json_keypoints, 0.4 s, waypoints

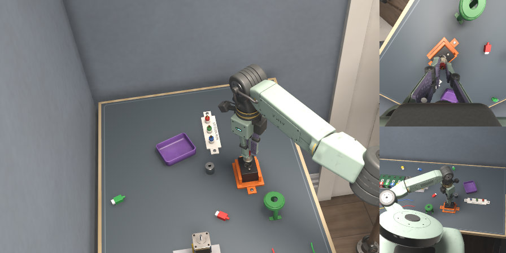R 651 -73 113, 0 0 -100, 75 66 0, 12. Base. Camera 894 790 1190, -7 -67 -74, -98 19 -8
{"arm": {"points": [650.3, -73.4, 233.4, 638.8, -83.9, 113.3, 662.8, -63.0, 113.4]}, "base": [0.0, 0.0, 0.000]}

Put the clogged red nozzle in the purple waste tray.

{"arm": {"points": [649.5, -73.1, 234.4, 649.8, -82.9, 114.4, 649.9, -62.9, 114.4]}, "base": [-0.1, 0.0, 0.000]}
